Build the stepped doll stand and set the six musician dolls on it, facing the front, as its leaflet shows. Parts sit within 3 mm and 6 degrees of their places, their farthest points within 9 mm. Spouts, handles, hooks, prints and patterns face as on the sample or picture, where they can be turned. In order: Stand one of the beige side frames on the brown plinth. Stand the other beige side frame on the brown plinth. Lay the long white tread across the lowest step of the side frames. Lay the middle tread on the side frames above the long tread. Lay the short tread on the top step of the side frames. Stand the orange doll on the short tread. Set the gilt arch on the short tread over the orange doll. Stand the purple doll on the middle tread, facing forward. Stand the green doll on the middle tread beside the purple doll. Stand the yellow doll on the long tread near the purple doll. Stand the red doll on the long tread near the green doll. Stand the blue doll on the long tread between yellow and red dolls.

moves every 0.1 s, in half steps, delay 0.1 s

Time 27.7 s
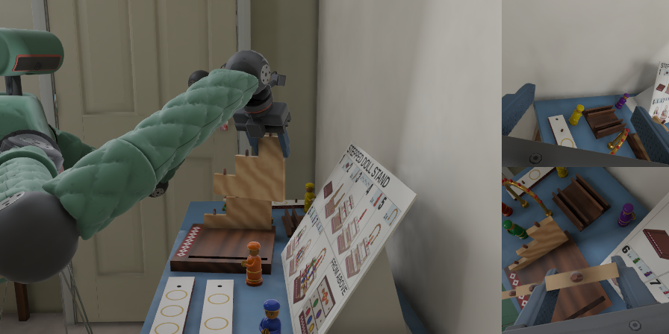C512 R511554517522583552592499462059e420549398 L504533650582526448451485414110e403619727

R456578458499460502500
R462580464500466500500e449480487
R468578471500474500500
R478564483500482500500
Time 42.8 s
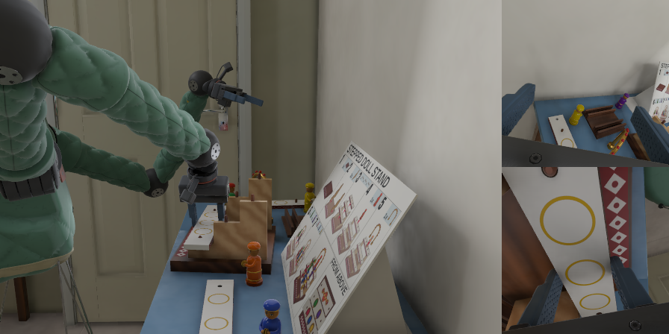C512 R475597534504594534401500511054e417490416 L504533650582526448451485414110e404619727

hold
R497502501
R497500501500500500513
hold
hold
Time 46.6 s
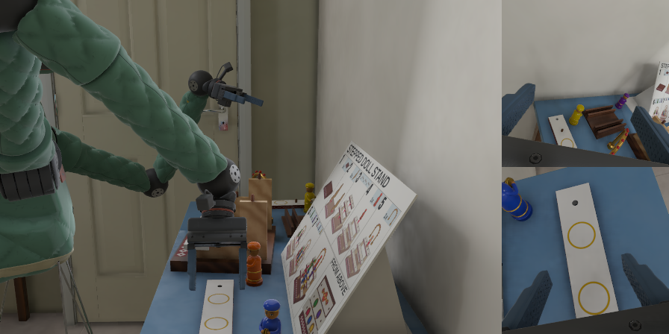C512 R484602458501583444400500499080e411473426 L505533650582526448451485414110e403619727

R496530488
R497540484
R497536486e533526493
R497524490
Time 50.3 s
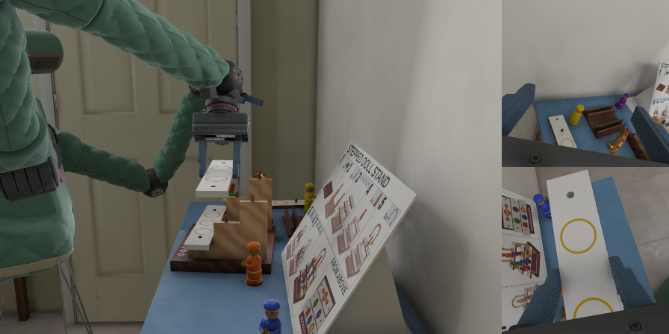C512 R485553490496583444400499506054e405461435 L505533650582526449451485414110e403619727

R503508606e599498548
R502524601500504500500e605504550
R501540599e605496567
R500550596e612512561
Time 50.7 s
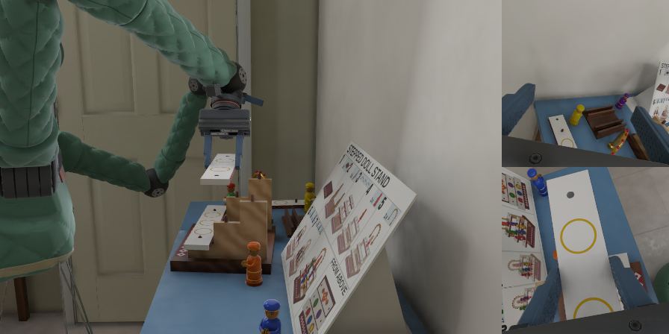C512 R485559514495582443400499508054e423459447 L505533650582526448451485414110e404619727

R499558594503504499500e613518564
R505566579e610526561
R509570561e605542546
R511564538502502501500e587542535
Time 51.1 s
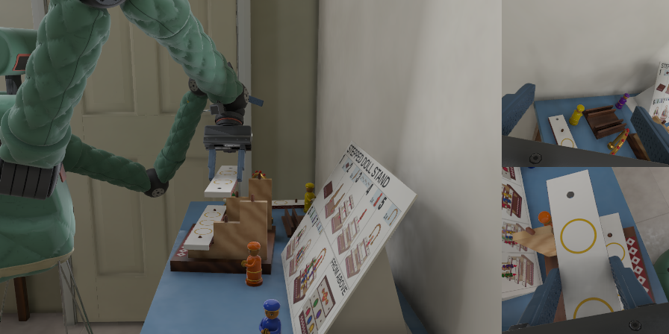C512 R486571528494583444400500510054e443464458 L505533650582526448451485414110e404619727

R513550518e559528531
R508528507e535514522
R501510503
hold
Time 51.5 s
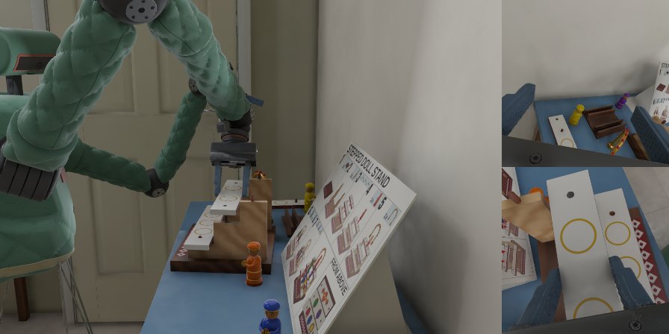C512 R489578531493583445401499511054e450468460 L505533650582526448451485414110e404619727

hold
hold
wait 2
R498500499
R498504499498500499500
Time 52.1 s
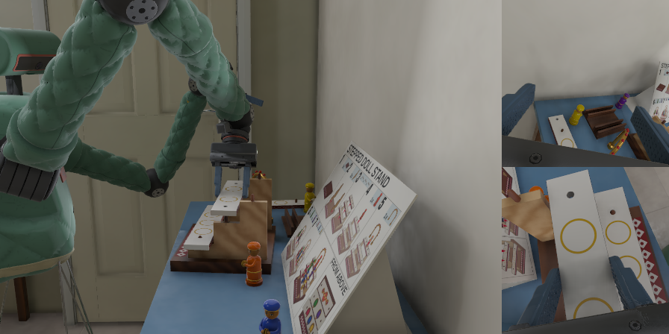C512 R489579531493583445401499511054e450468460 L505533650582526448451485414110e404619727

R500506500
R500506500
R498506499
R496506500
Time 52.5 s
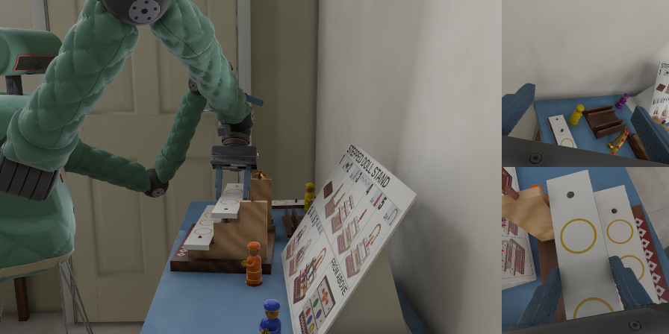C512 R489581530494583444401499511054e451468461 L505533650582526448451485414110e404619727

R497506501
R497506501
R498508499
R498508499
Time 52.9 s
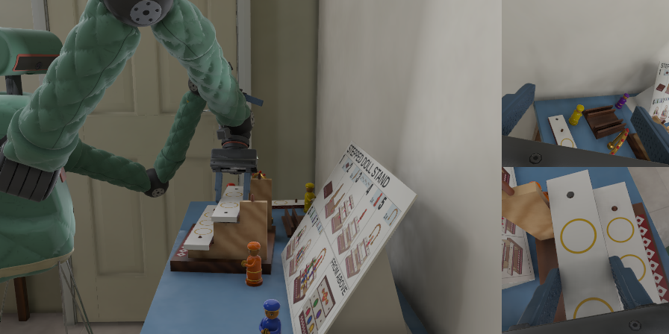C512 R489582530494583444401500510054e452469462 L504533650582526448451485414110e404619727

R498508499
R498508499
R496508499
R497508501
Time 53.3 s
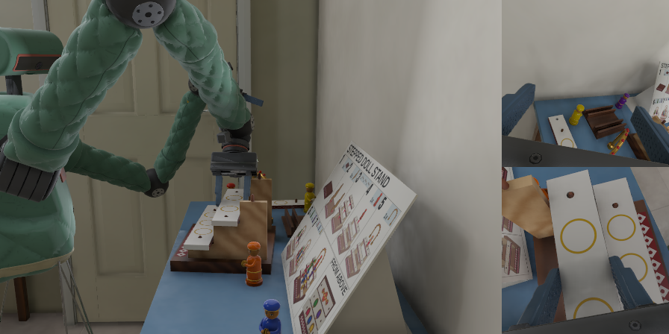C512 R489585530494583444401500510054e453469462 L505533650582526448451485414110e404619727

hold
hold
hold
hold
R498502499
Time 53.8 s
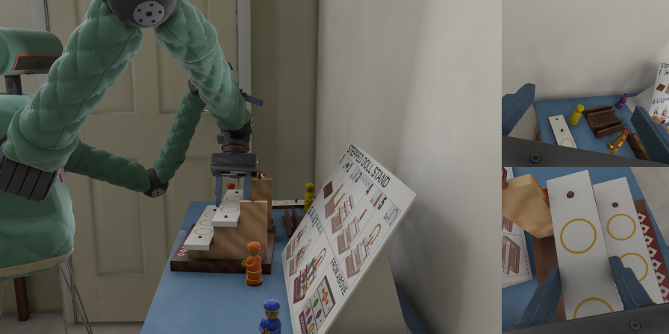C512 R489585531494583444401500510054e453469463 L505533650582526448451485414110e404619727

R498498499500500500518
hold
hold
hold
hold
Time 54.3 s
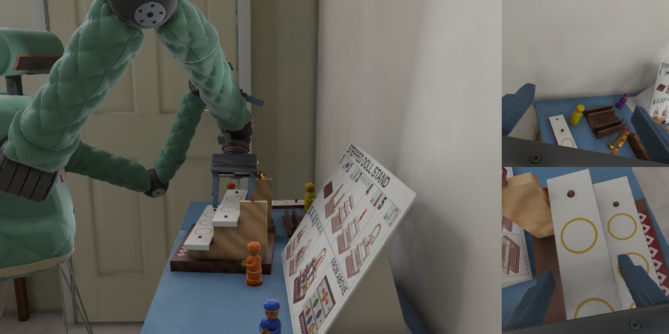C512 R489585530494583444401500510072e453469463 L505533650582526448451485414110e404619727

hold
hold
hold
R498484506 L502512494501498503470
R498466510e503496510 L507530488503494508500
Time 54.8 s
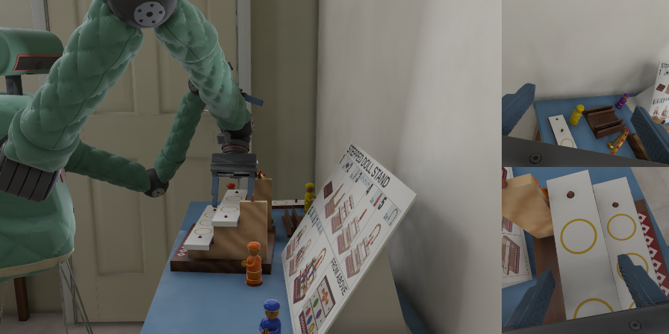C512 R489585530494583444401500510072e453469463 L505534650582526449451485414110e404619727

R501442513500498500500e492488505 L512554479507488515500
R505428504500492500500e480486497 L517572472511484521500
R511430472498480499500e466496466 L522588464512482526500
R513446437498470499500 L525594462514480526500
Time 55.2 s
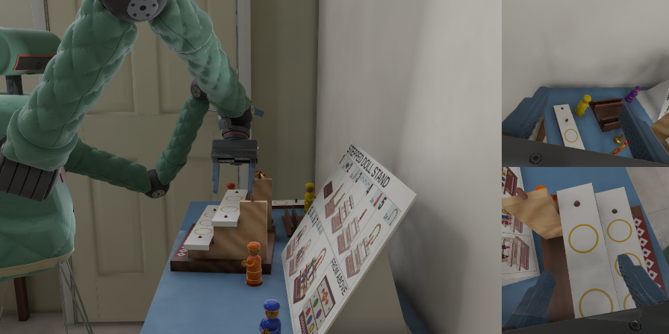C512 R491571530498583444400500504072e446466458 L509549644582541460463484409080e406620725

R517456416498464499500 L526600459515478529500
R516464412498462499500 L524598460515478529500
R517470415496464500500 L522598464513480528500
R517474416496464499500e453562410 L522598465513480528500
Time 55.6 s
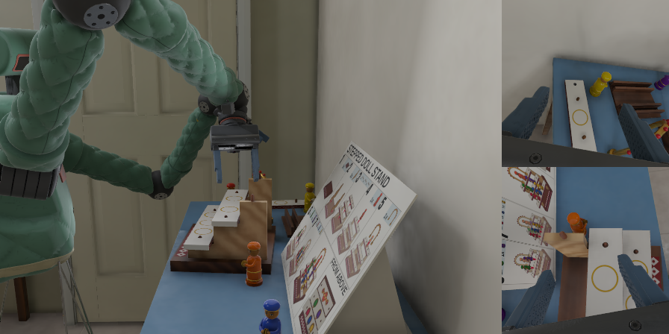C512 R494564514511582445402500480072e433475437 L514568636577559475478487403080e412620719

R517480416496464499500e452576407 L522596465514480526500e535510453
R517486416496466499500 L520590463514480526500
R514492422496470499500 L516578468510482523500e531486475
R513496432498472499500e452558441 L514562475508486518500e526468495
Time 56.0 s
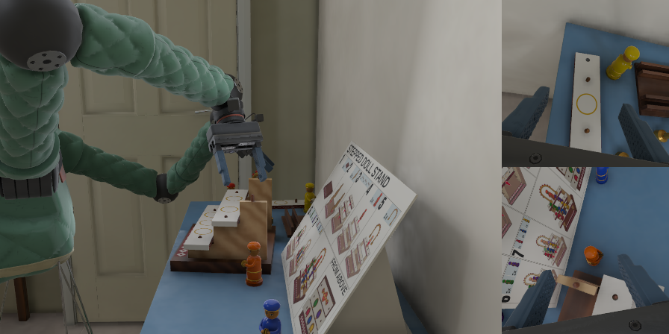C512 R499561496525581448410500456072e420492416 L520589628566575492495494400080e419620711

R512500440498474499500e439512469 L511552483507488515500e523460500
R512502434497472497500e418466490 L508544486506490513500e521460501
R512506428497470497500e406442505 L504530491505492510500e519474496
R513510420499466497500e406462501 L500516494
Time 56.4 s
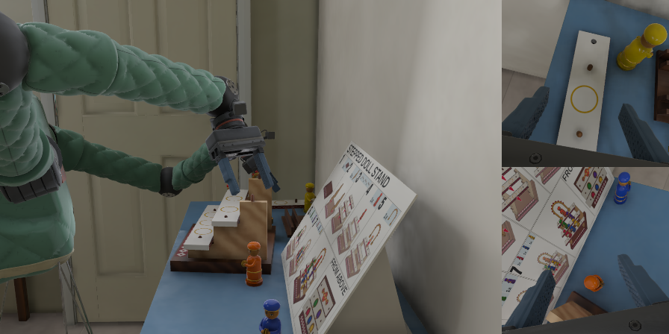C512 R503563480538580454423500436072e402489412 L522601624557582502504499400080e423612712

R515516416498464499500e415500483 L500506496
R515522420499466497500e433524475
R515522427499468497500
R510516444499476497500e462532477
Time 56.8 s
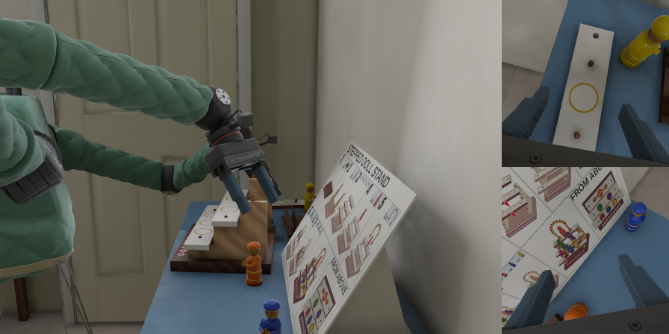C512 R506567465548580463439500421072e383490407 L523602623556583502505500400080e423612711

R505510463498484499500e482532480
R503504482500490500500e498522489
Re508510497
hold
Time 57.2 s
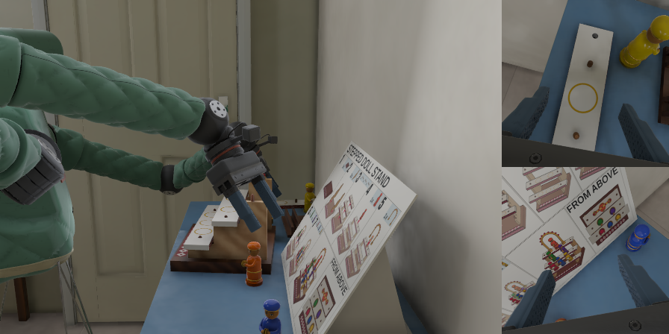C512 R508570457552580469448500414072e378493405 L523602623556583502505499400080e423612711

hold
hold
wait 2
L496494500
hold
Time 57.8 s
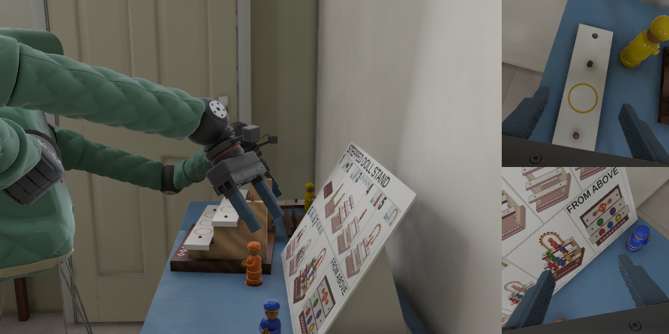C512 R508570458552580468448500414072e378493405 L523602623556583502505499400080e423612711

hold
hold
L502508501
L506518502499500502500
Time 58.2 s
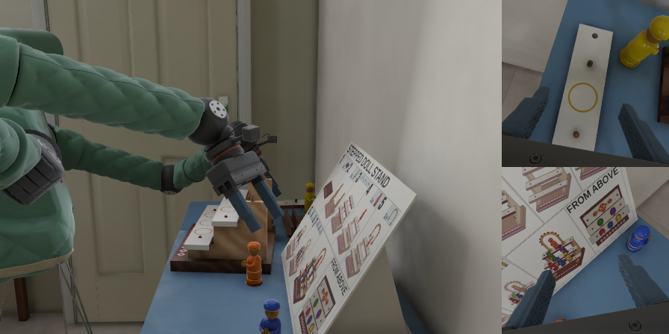C512 R508570458552580469448500414072e378493405 L523602623556583502505499400080e423613711

L512532502
L516540502
L515538501
L508526501
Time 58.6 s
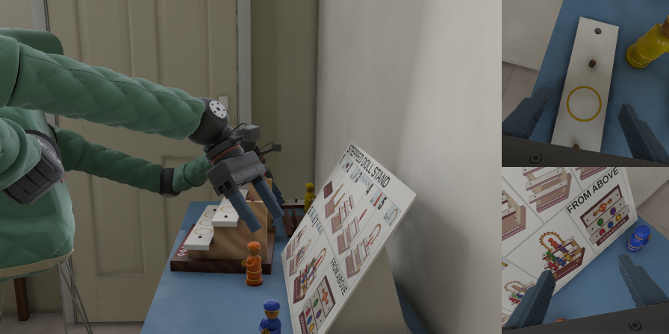C512 R508570458552580469448500414072e378493405 L526610624555583502505499400080e422616710

L502510501
hold
hold
L497498501500500500464
hold
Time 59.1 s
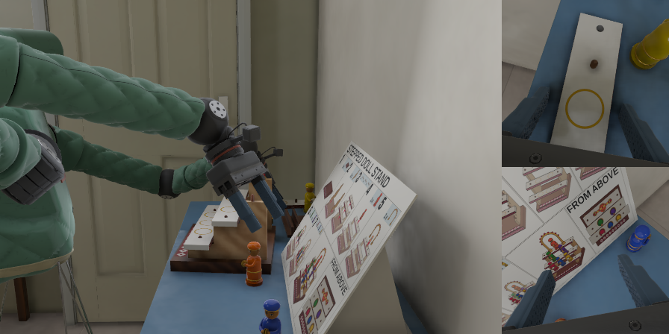C512 R508570458552580469448500414072e378493405 L527612624556583502505499400080e421616710

hold
hold
L498494499
L498482499
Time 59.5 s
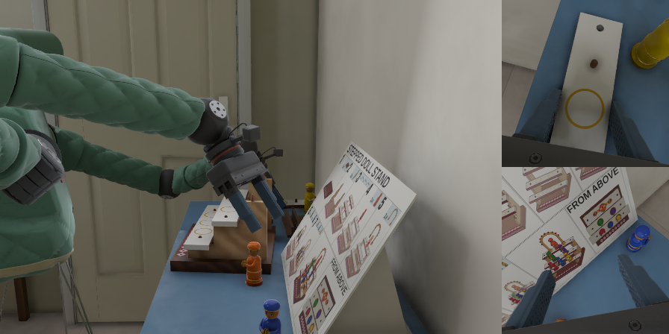C512 R508570458552580469448500414072e378493405 L527612624555583502505499400054e421616710

L497468501
L497460501
L497460501
L497472501
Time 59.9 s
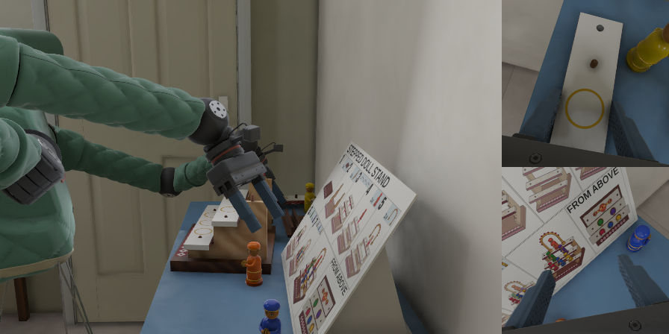C512 R508570458552580469448500414072e378493405 L527606624555583502505499400054e424613710

hold
hold
L498482499
L498462499
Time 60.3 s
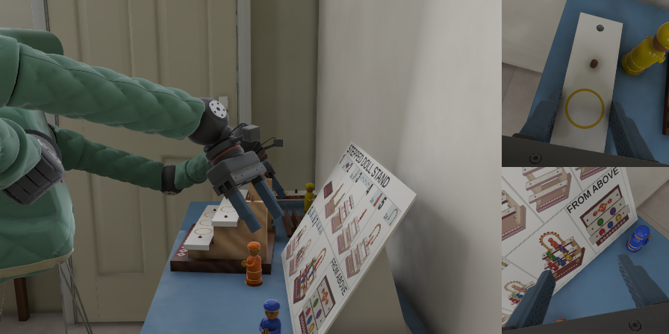C512 R508570458552580469448500414072e378493405 L526604624555583502505499400054e424612710

L498432499e521450506
L497412501e527420512
R496496500 L497396501e530420505
L496390499
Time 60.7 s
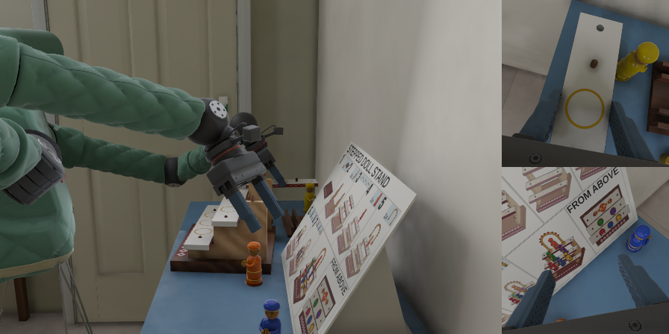C512 R508570458552580469448500414072e378493405 L527589623555583502505499400054e429598712

L495386492500504500500e531414497
L494388481500510500500e527398502
L489404462500522500500
R497496501 L481422442500532500500
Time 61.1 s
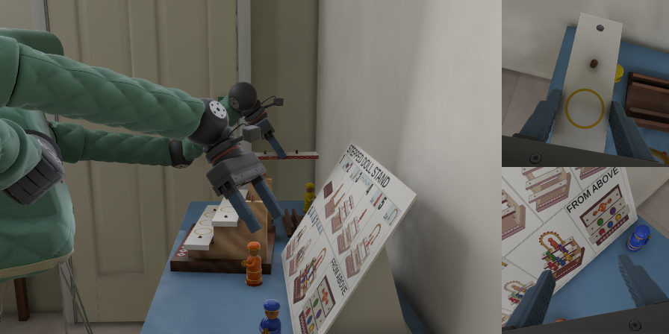C512 R508570458552580469448500414072e378493405 L526567620555583499499500400054e435580712

L479454430500536500500
L480478428500536500500
L480492428500538500500
L478494428498538499500
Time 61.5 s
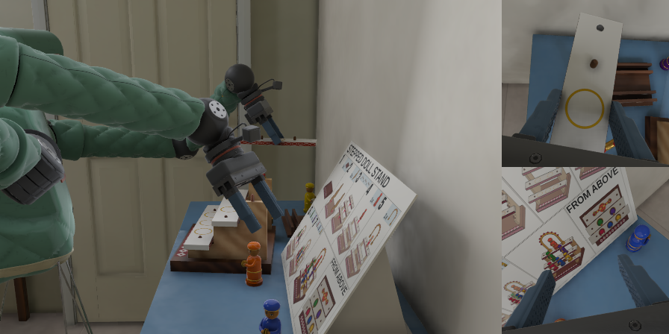C512 R508570457552580469448500414072e378493405 L522559605553584485473500404054e439577706

L477496425498538499500
L476498427500538500500
L476498427500538500500
L477496429498538499500
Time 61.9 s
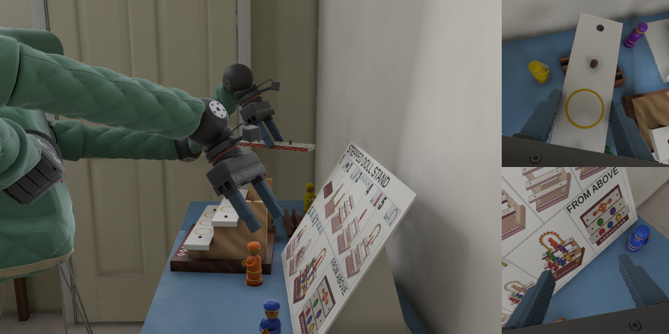C512 R508570458552580469448500414072e378493405 L518559589546584471447500415054e443578699

L477496429500538500500
L476496427501540498500
L474496426500540500500e522512446
L475496431500538500500
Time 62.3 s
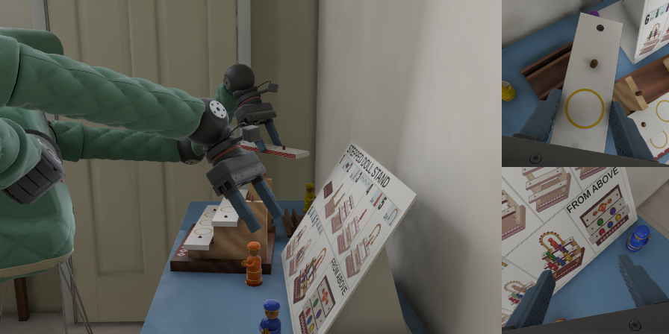C512 R508570458552580469448500414072e378493405 L514559574537584459425501434054e447579690

L476496429498538499500
L475494431498538499500
L475496431500538500500
L474496428500538500500
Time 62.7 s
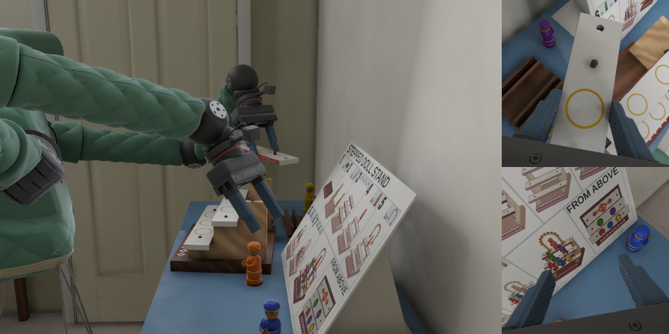C512 R508570458552579468448500414072e378493405 L509559558523584450409500458054e451579680

L475496431500536500500
L475496431500538500500
L475496431500540500500e517506427
L475498431498538499500
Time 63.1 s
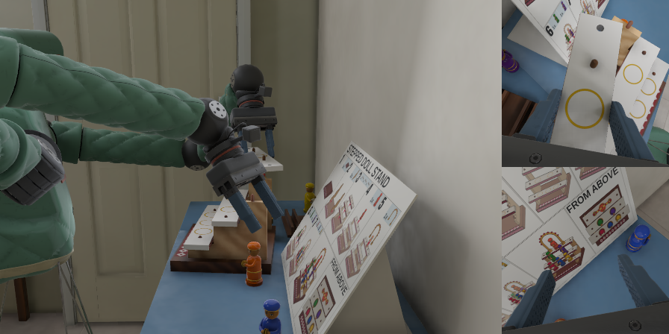C512 R508570457552580468448500414072e378493405 L505559543508584446401500484054e455579667

L481510437498534499500
L488520446501530498500
L500528466500520500500
L506528485
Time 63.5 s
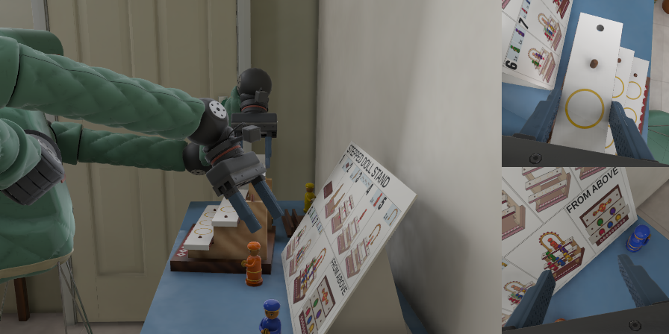C512 R508570457552580469448500414072e378493405 L502562530495584446400500509054e456580656

L505516498
L499502502
L497496501501500498500
hold
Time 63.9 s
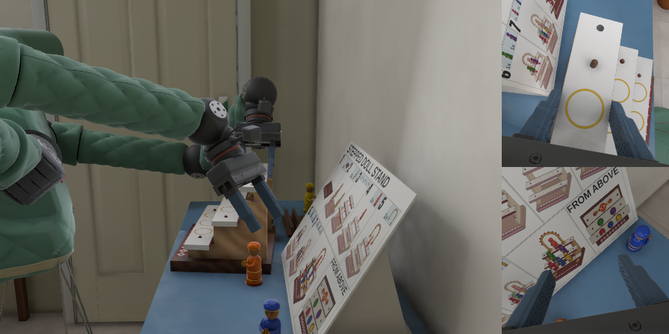C512 R508570458552580468448500414072e378493405 L503566529494584445401500510054e456582656

hold
L497500501
L497504501
L499506502
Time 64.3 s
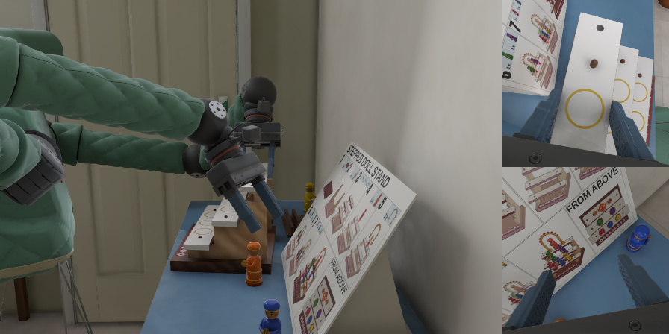C512 R508570457552580469448500414072e378493405 L504566529495584446401500510054e456582656

L499506502500502500500
L497506501
L497506501
L497506501
